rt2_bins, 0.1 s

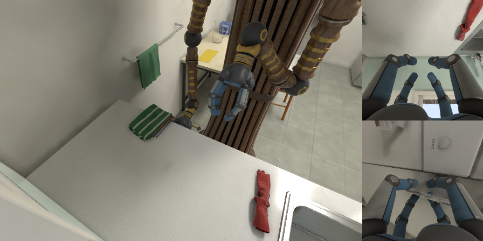R 426 -198 734, 90 13 -42, 40 -66 64, 36, tips 0 -29 176, 26 0 175, 0 27 175, -26 0 175. L 474 87 1218, 63 9 -77, -63 63 -45, 48, tips 0 34 179, 34 0 179, 0 -34 179, -33 0 179. Camera 936 250 1701, -53 -40 -75, -61 79 0

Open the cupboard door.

0 128 128 128 128 128 127 193 128 128 128 128 128 128 128 128 128 128 128 128 128 128 128 128 128 128 193 128 128 128 128 128 128 128 128 128 128 128 128
